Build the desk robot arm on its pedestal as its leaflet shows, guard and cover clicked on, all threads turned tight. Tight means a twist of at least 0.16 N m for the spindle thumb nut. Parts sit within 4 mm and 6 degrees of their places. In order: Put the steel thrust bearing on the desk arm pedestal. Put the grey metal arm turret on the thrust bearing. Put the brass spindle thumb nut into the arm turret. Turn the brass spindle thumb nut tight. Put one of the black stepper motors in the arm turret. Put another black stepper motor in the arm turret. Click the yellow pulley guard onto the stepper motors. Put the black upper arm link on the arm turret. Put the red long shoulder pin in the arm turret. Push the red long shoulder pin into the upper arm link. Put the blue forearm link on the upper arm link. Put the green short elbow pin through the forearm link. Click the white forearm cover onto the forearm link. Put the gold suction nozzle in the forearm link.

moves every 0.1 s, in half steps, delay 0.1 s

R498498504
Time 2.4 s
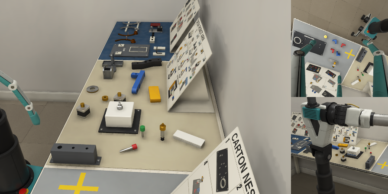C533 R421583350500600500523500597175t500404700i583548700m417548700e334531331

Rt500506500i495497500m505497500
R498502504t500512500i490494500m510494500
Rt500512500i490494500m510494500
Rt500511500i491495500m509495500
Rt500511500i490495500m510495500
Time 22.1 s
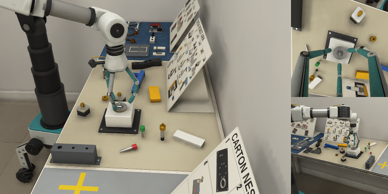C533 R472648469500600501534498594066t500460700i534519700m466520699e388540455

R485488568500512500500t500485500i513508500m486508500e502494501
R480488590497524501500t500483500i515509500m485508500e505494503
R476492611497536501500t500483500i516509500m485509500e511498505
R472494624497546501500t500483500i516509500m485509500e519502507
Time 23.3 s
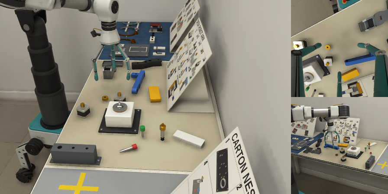C533 R461646526500600497589501545141t500423699i566538699m434538700e404543463

R471498632498560499500
R471498632498562499500
R473500631499562497500
R473498631499562497500
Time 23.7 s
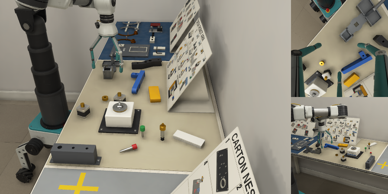C533 R456646548500600496599501511141t500423699i566538699m434538700e416547474

R473500631499564497500e568538576
R476500630497566496500e570534586
R481500624497564496500
R487500611497562496500
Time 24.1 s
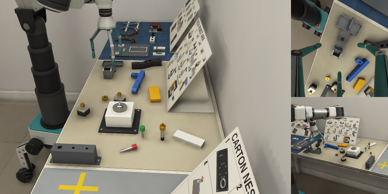C533 R453647567500600495598499478141t500423699i566538699m434538700e426552484

R495502595497558496500
R502506574497552496500
R505514546499536497500
R502518523
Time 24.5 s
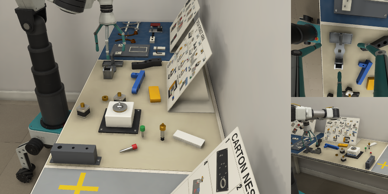C533 R452648583499600493584497446141t500423699i566538699m434538700e435559500

R499516506
hold
hold
hold
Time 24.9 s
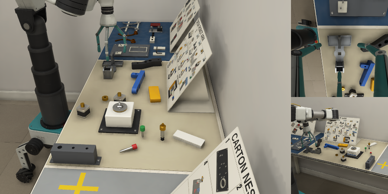C533 R452650584499600493583497444141t500423699i566538699m434538700e435561501

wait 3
Rt500498500i498499500m497502501
hold
Rm496502501
Rm495503500
Rm495503500
Rm494503499
Rm494503499
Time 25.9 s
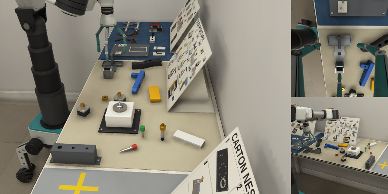C533 R452650584499600493583497444147t500422699i565537699m426543701e435561501

Rm495503499
Rm495503499
Rm497502500
hold
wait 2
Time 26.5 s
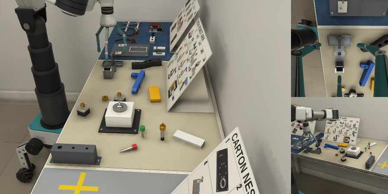C533 R452650584499600493583497444153t500422699i565537699m418547700e435561501

R498512504
R496528503
R496544503e497518505
R499550502
R499554502
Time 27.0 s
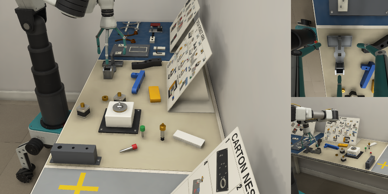C533 R452655584499600493583497444153t500422699i565537699m418547700e435563502

R499554502
R497552501
R497546501
R499532502
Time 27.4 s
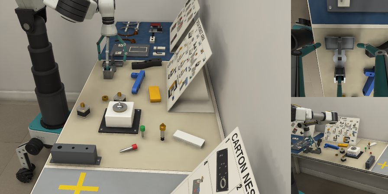C533 R452664584499600493583497444153t500422699i565537699m418547700e433569503

R499520502
R499508502
hold
hold
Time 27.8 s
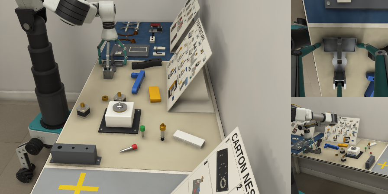C533 R452668584499600493583497444153t500422699i565537699m418547700e433570503

hold
Rt500519502i485491501m503498500
hold
Rt500517500i487492500m503498499
Rt500516500i483489501m504498500
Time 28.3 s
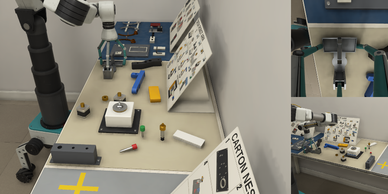C533 R452668584499600493583497444139t500432701i559535700m421545700e433570503

Rt500517500i482487501m505497500
Rm507496501
Ri484485501m507496501
Rm509495501
Rm511494501
hold
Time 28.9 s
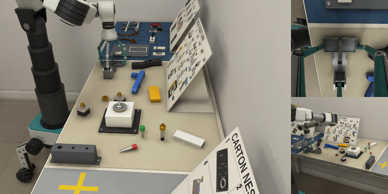C533 R452668584500600494583497444135t500434700i558536700m425544698e433570503

hold
hold
R499486502
R499474502
R499464502
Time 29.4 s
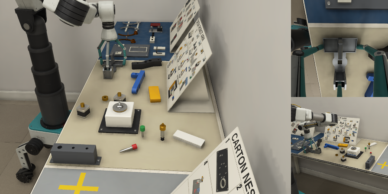C533 R452667584500600494583497444135t500435700i559536700m425544698e433570503

R498460504
R498464504
R498470504
Re504486500
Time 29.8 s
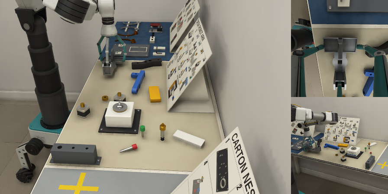C533 R452662584500600494583497444134t500435700i559536700m425544698e433568502

hold
hold
hold
R503492488498500499500
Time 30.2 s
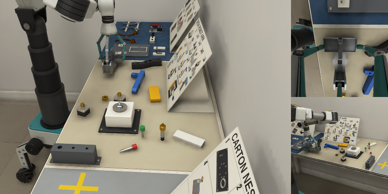C533 R452661584499600493583497444134t500435700i559536700m425544698e434566502

R509486471
R512480446
R512476428
R510474414e464466427
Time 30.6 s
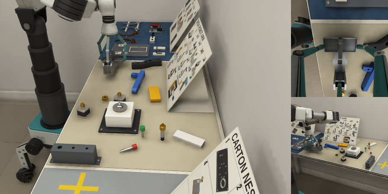C533 R454659576500600493583496444134t500435700i559536700m425544698e431564496

R511472406e458462425
R512472404e454462425
R510472403e447464424
R510472403e447466430
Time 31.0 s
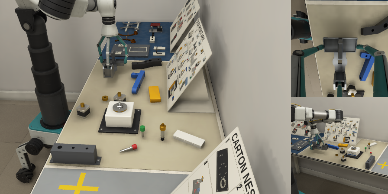C533 R456655560500600493583496444134t500435700i559536700m425544698e423558483

R510472403e444462431
R511472401
R511472401499500502500
R511472401
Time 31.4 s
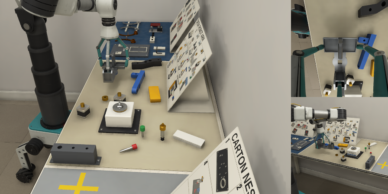C533 R458651543500600494583497444134t500435700i559536700m425544698e414552472

R513472402
R513472402
R515474403e441472457
R515474403e445474463
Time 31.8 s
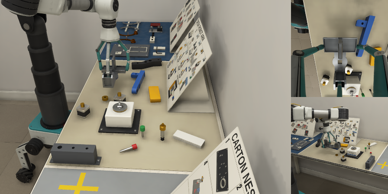C533 R461647526499600494583497444134t500435700i559536700m425544698e404548464

R515474403e446474465
R515476403e447478468
R518476402e449478472
R518478402e454482476
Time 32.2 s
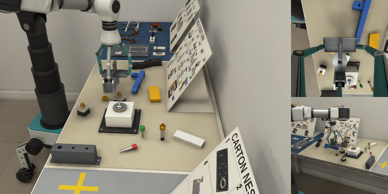C533 R463644511499600494583497444134t500435700i559536700m425544698e397545460

R520478401e462486482
R522480402e467486485
R523482405500500500500
R523486409
